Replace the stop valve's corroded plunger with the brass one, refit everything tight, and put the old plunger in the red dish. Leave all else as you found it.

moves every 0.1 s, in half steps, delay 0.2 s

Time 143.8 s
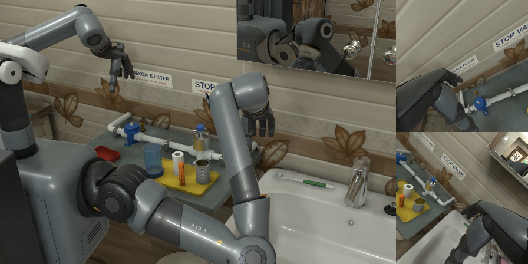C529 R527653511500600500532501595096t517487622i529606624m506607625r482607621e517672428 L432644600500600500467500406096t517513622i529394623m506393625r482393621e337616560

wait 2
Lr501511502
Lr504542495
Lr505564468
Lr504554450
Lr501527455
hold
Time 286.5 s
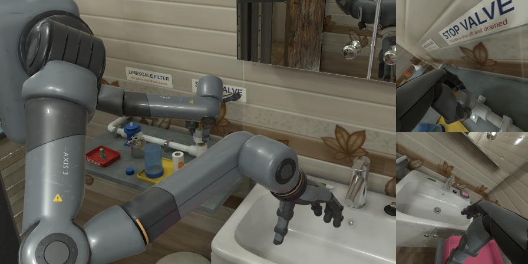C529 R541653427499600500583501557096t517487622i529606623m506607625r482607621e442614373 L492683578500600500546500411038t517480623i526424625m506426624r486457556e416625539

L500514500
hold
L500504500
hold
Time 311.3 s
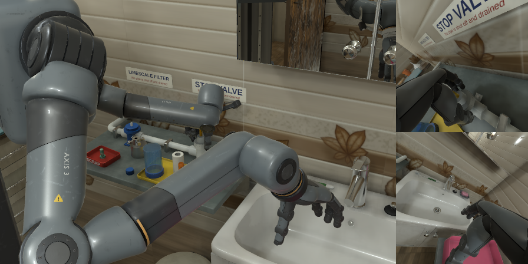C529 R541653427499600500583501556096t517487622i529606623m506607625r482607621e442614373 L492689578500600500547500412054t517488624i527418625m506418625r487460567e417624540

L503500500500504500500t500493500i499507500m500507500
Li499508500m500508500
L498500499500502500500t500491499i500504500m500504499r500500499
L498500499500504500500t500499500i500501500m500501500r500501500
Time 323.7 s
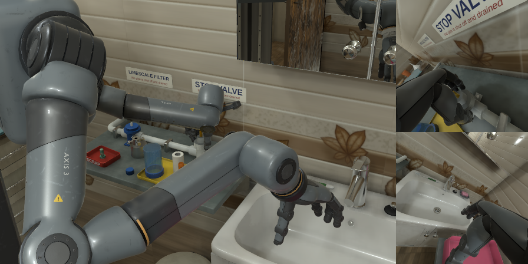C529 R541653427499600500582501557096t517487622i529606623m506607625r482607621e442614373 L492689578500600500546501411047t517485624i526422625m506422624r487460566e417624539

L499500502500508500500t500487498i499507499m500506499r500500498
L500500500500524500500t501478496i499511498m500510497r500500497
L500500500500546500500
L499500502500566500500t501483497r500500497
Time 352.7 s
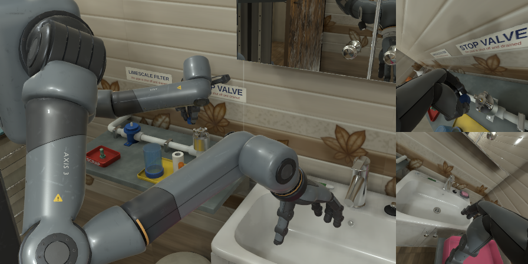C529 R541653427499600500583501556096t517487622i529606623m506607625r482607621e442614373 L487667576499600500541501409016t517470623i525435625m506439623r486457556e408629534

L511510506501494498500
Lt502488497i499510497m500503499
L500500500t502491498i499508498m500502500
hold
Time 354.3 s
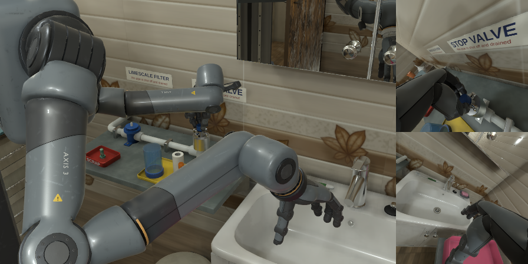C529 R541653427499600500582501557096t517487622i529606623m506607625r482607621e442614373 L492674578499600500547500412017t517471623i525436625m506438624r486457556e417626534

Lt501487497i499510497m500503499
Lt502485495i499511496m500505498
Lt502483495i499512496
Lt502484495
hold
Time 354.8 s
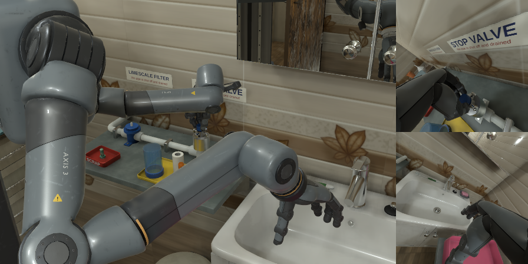C529 R541653427499600500582501557096t517487622i529606623m506607625r482607621e442614373 L492674578500600500547500412016t517470623i525436624m506439623r486457556e417626534

L500502500500504500500
L500502500500524500500
L500502500500546500500
L500502500500574500500e422516540
L500502500499596502500
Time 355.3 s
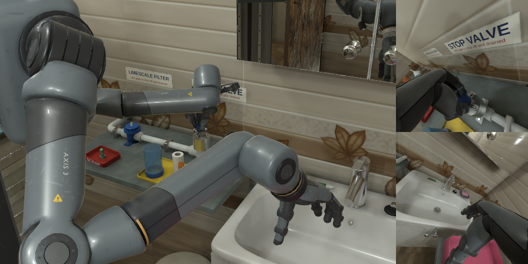C529 R541653427499600500583501557096t517487622i529606623m506607625r482607621e442614373 L492674578500600500531500405016t516470623i525436624m506439623r486457556e412628535

L498502499499604502500e400502559
L500502500500606500500
L500502500500606500500
L500502500497606500500e429460574
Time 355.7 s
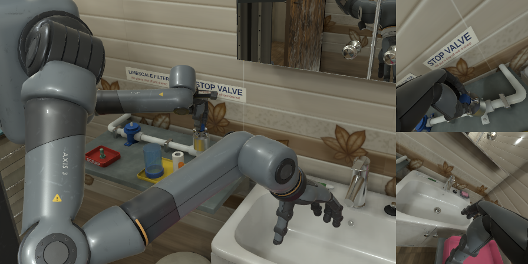C529 R541653427499600500582501557096t517487622i529606623m506607625r482607621e442614373 L492674578499600501456500410016t516470623i525436624m506439623r486457556e391628548

L500502500497604500500
L500502500498604499500
L500502500499600502500
L500502500499594502500t504484495
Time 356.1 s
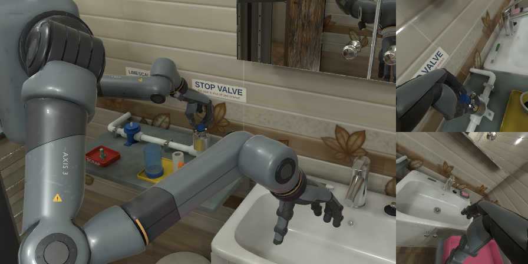C529 R541653427499600500582501557096t517487622i529606623m506607625r482607621e442614373 L492674578500600501408500460016t516470623i525436624m506438623r486457556e381621561

L499502502499588502500
L499502502499586502500
L499502502499588502500
L500500500498592503500
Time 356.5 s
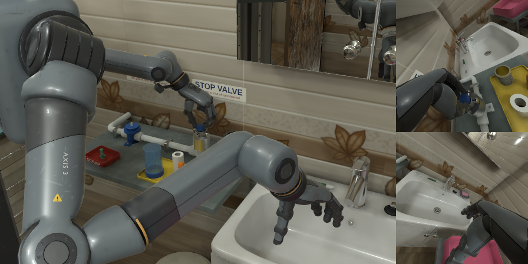C529 R541653427499600500583501556096t517487622i529606623m506607625r482607621e442614373 L492674578500600501404500530016t517470623i525435624m506439623r486457556e383603578

R500500503 L500500500498586503500
L498498499497552500500i499513496m500505498
L498498499498518499500
L498498499500504500500t502487497i499512497m500503499
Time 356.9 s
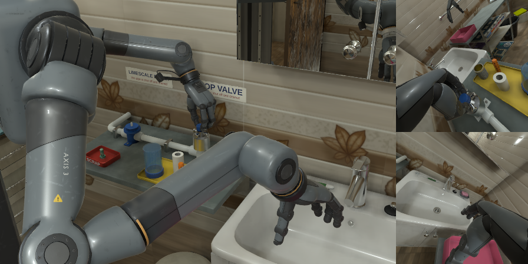C529 R541653427499600500583501556096t517487622i529606623m506607625r482607621e442614373 L493674578501600500440500580016t517470623i525435624m506439623r486457556e398598581

Lt502490497i499510497m500502499
Lt501493498i499507498
R498500499 L500500497502498501500t501498499i500502499m500501499
L500500497502492501500t500500499i500499500m500500499
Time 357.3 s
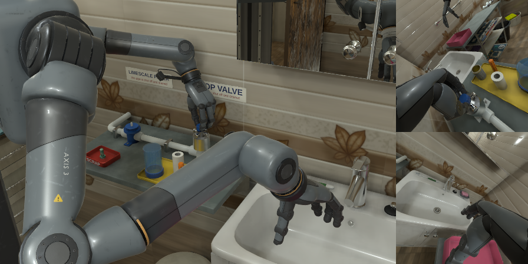C529 R541653427499600500583501556096t517487622i529606623m506607625r482607621e442614373 L493674578501600500443501582017t517470623i525435625m506438623r486457556e400598580

R498498499 L498498496500476500500t500501500i500498500m500499500
L498498499500456500500t500501500i500498500m500498500
L497500500500434500500t501501500i500497500m500497500
L500502497500418500500t501504500i500495500m500493500r500501502e431536481
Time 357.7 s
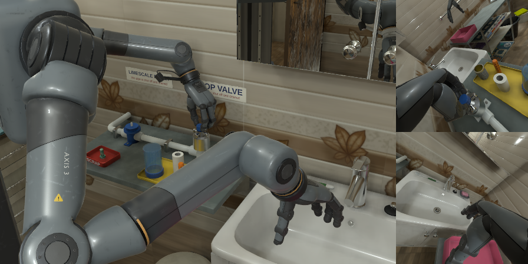C529 R541653427499600500582501557096t517487622i529606623m506607625r482607621e442614373 L493674578500600500429500570021t517473623i525434625m506437623r486457556e395598581

L499500494500410497500t500504500m500492501r500501505e431566455
R500500500 L500498497501408496500r500503507
L501498498502404497500t499502501m500498501r500502506e465576431
L504498498501398498500r500501505
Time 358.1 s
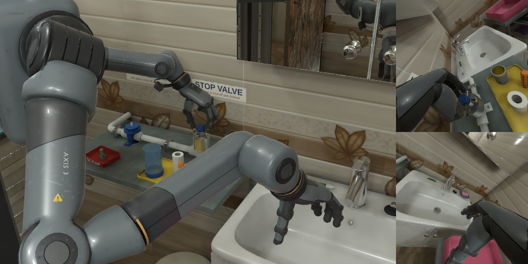C529 R541653427499600500582501557096t517487622i529606623m506607625r482607621e442614373 L492674578499600500402499521030t517476623i526429625m506430624r487459559e384605577

L503498500501394498500r500500504
L502500501503392500500
L500500500503392500500
L500500500503394500500
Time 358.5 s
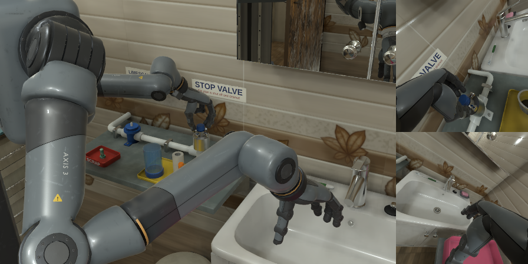C529 R541653427499600500583501557096t517487622i529606623m506607625r482607621e442614373 L493674578499600499421499438032t516477624i526429625m506429624r487460566e383625555

L500500500503394500500e582518438
L501500498503392500500e590498467
L502498501502392501500e596482492
L500498503502394501500
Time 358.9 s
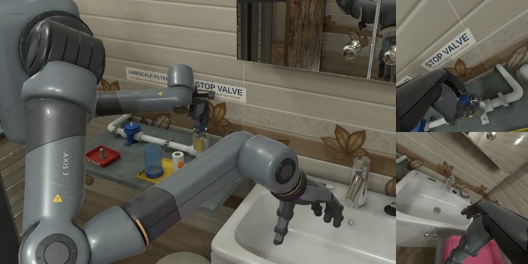C529 R541653427499600500583501556096t517487622i529606623m506607625r482607621e442614373 L492674578500600500490500400032t516477624i526429625m506429624r487460567e400629542

L500498500502418501500
L500498497502460501500
L498498499
hold
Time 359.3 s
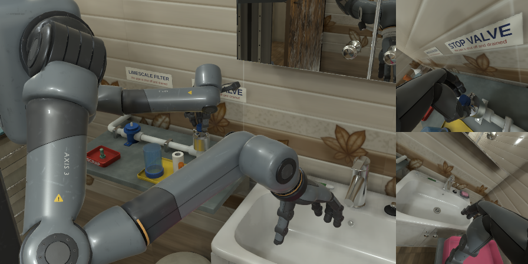C529 R541653427499600500583501556096t517487622i529606623m506607625r482607621e442614373 L493674578500600500545500411032t516477624i526429625m506429624r487460567e415626538

hold
hold
Lt500496500i500503500m500502500
L501500498500502500500t500494500i499508500m500504500
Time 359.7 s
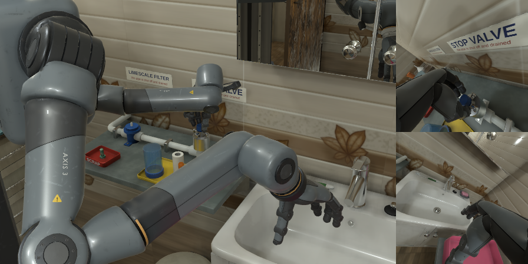C529 R541653427499600500583501556096t517487622i529606623m506607625r482607621e442614373 L492674578500600500546501411032t516477624i526429625m506429624r487460567e416626537

Lt500494500i500505500m500504500
L499500502500502500500t500495500i500505500m500504500
L499500502500504500500t500495500i500501500m500504500
L500500500500508500500t500500499m500504500
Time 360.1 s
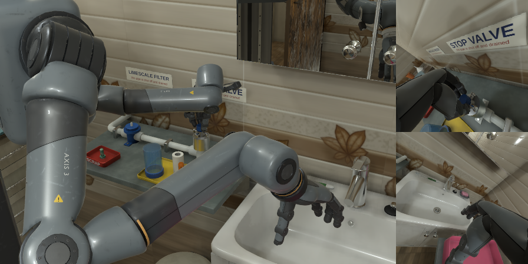C529 R541653427499600500582501557096t517487622i529606623m506607625r482607621e442614373 L493674578499600500545501411022t516472624i525434625m506433624r487460567e416626537

L500500500500526500500t501494498i500503499m500501499e472506516
L499500502500548500500t502482494i499509497m500506497r500499498
L499500502500572500500t503474491i499514496m500510496r500500497
L499500502499592502500i499512496
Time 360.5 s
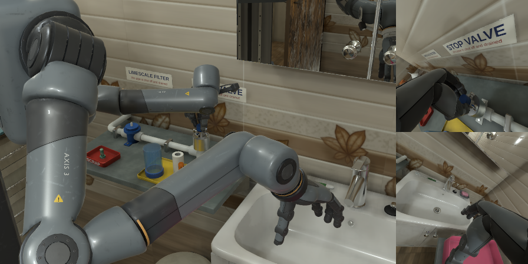C529 R541653427499600500583501556096t517487622i529606623m506607625r482607621e442614373 L493674578499600501531501405019t517471623i525435625m506436624r487460567e413626539

L499500502499602502500t503473490i499513496m500511496r500500497e404494559
L499500502498604499500t503471488i499515495m500511495r500500497
L500500503498604499500
L500500503500604500500t503473489i499513495r500500497e434454573
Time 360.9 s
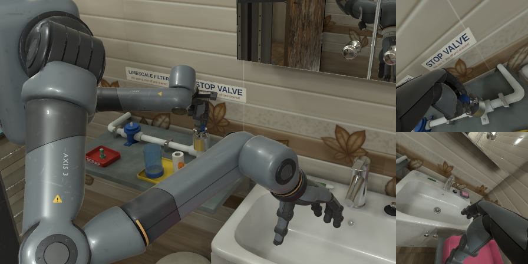C529 R541653427499600500582501557096t517487622i529606623m506607625r482607621e442614373 L493674578499600500454500411016t517469623i525437624m506437624r487460562e391626552

L500498503500604500500t503475491i499512496m500510496
L500498503497604500500t503477491m500509496r500500497
L503500502497600500500t503478492i499511496r500499497
L503500502498592499500t503479493i499510497m500508497
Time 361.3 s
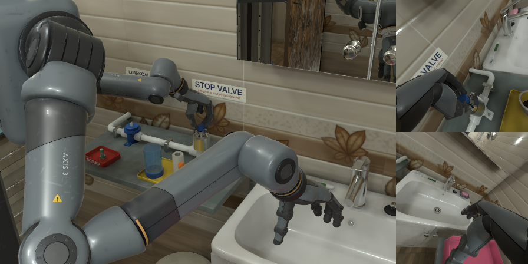C529 R541653427499600500582501557096t517487622i529606623m506607625r482607621e442614373 L492674578499600501408500461016t516469623i525437624m506437624r487460560e381618564

L502500504497586500500t503479493
L502500504499584502500r500499499
L502500504499584502500r500498499
L503500502499588502500
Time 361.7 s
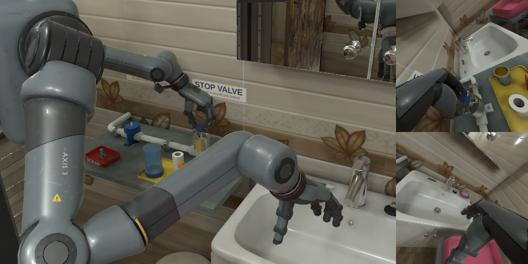C529 R541653427499600500582501557096t517487622i529606623m506607625r482607621e442614373 L492674578500600501405500530016t517469623i525436624m506437623r487459557e384600580

L504498501497588500500
L503496500497556500500
L504498498
L504498498500504500500
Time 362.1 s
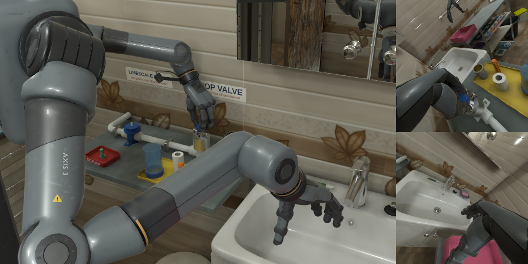C529 R541653427499600500583501556096t517487622i529606623m506607625r482607621e442614373 L492674578500600500442500581016t517469623i525436624m506437623r486457556e400595582

hold
hold
L503498500500496500500t501486496i499507498m500505498
L503498500500492500500t500495499i500502500m500502500
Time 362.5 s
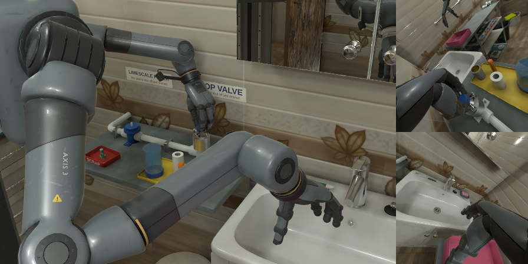C529 R541653427499600500582501557096t517487622i529606623m506607625r482607621e442614373 L492674578501600500443500582016t517469623i525436624m506437624r486457556e401596581

L503498500500478500500t500501500i500499500m500499500
L503500500500460500500t500501500i500499500
L502502501500438500500t500501500i500498500m500498500
L500502500500422500500t500501500i500498500m500497500e437510499
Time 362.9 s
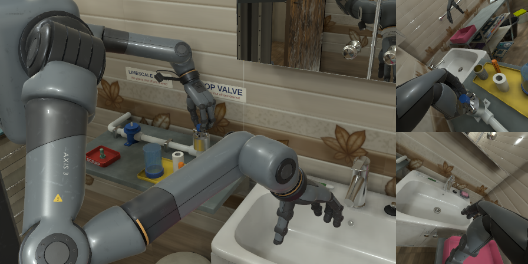C529 R541653427499600500582501557096t517487622i529606623m506607625r482607621e442614373 L493674578500600500433500575020t517472624i525435625m506436624r486457556e398596582

L498500499501416498500t501505500i501494500m500494500r500501502e437532483
L500498497501416498500t501506500r500501505
L499500494500416497500i500496500m500496501r500501505
L501502496501410498500t500502500i500499500r500501505
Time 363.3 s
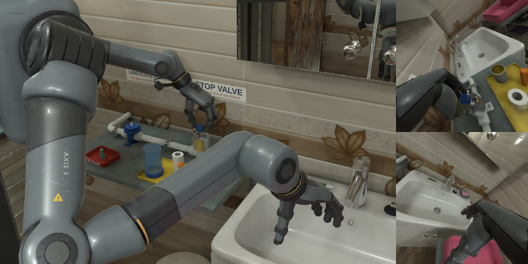C529 R541653427499600500583501556096t517487622i529606623m506607625r482607621e442614373 L493674578499600500402499518029t517476624i526430625m506431624r487458558e384601580

L500502500501400498500r500501505
L500500503501394498500r500501505
L499500502503392500500r500501504
L499502502502392501500
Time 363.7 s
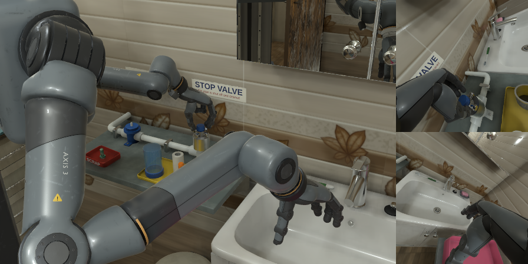C529 R541653427499600500583501556096t517487622i529606623m506607625r482607621e442614373 L493674578500600499410500456033t517478624i526429625m506429625r487459564e380614569

L500502500502392501500
L500500500503392502500e589524436
L498500499502394501500e597506449
L498500499502394501500e603490457
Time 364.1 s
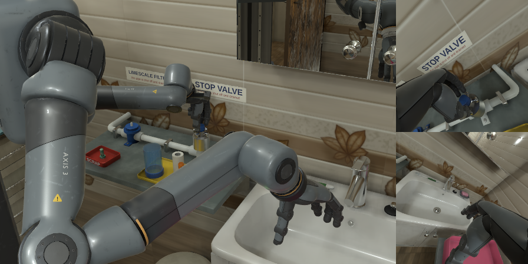C529 R541653427499600500583501557096t517487622i529606623m506607625r482607621e442614373 L493674578501600499471499404033t517478624i526429625m506429625r487460567e392627551

L497500500500400503500
L497500498500438503500
L498500496500478503500
hold
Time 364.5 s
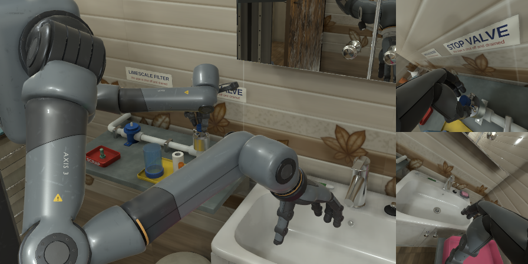C529 R541653427499600500583501556096t517487622i529606623m506607625r482607621e442614373 L493674578501600500543499410033t517478624i526429625m506429625r487460567e413626540

hold
hold
hold
L503502500500502500500t500494500i500505500m500505500
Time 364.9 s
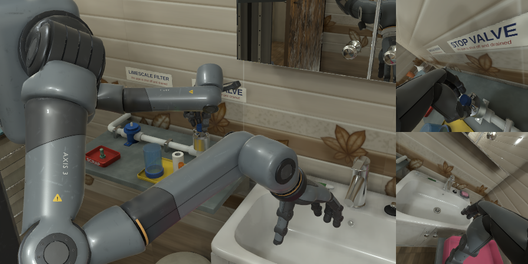C529 R541653427499600500583501556096t517487622i529606623m506607625r482607621e442614373 L492674578500600500547500412033t517478624i526429625m506429625r487460567e416625539

hold
L499500502500502500500m500505500
L497498500500504500500t500495500i500505500m500506500
L498500499500504500500t500496500i500505500
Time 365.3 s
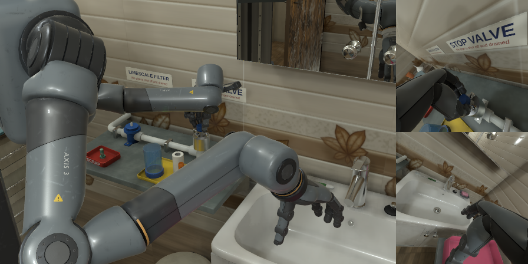C529 R541653427499600500583501557096t517487622i529606623m506607625r482607621e442614373 L493674578500600500546500411024t517473624i525433625m506433625r487460567e416625539

L500500500500508500500t500499500i500500499m500501500
L500500500500526500500t501488496i500505498m500504497r500500498
L500500500500546500500t502477491i499510496m500509495r500500497
L499500502500572500500t502475491i499512497m500511495e429510538
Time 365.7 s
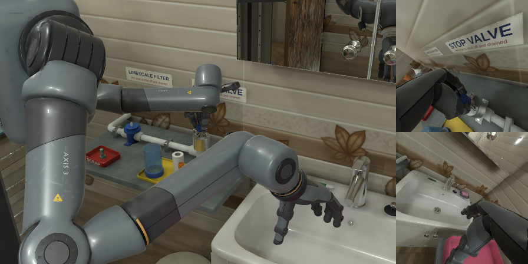C529 R541653427499600500582501557096t517487622i529606623m506607625r482607621e442614373 L493674578500600500540500408020t517472624i525435624m506437625r487460567e414625539

L499500502500594500500t502473489i499514496m500513495r500500497
L499500502500602500500t503471488i499514495m500514494r500500497
L500500503499604502500t503472488i499514495m500513494e412478566
L500500503499604502500t503474489i499513495m500512494r500500497
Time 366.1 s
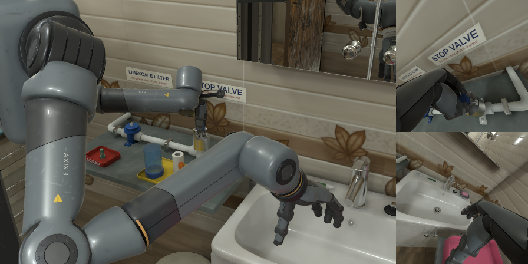C529 R541653427499600500582501557096t517487622i529606623m506607625r482607621e442614373 L493674578500600500472500404016t517469623i525436624m506437624r487460563e395627550

L500500503500604500500t503475490i499512496
L502500501498604499500t503477491i499511496m500510495r500500497e452438577
L502500501498602499500t503477492i499510497m500510496r500499497
L502500501497596500500
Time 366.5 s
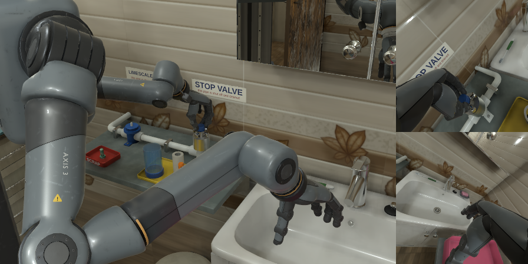C529 R541653427499600500582501557096t517487622i529606623m506607625r482607621e442614373 L492674578499600501417500444016t517469623i525436624m506438624r487460560e383621561

L502500501499590502500
L503500502499586502500t503478492r500499499
L502500504499580502500
L502500504499580502500
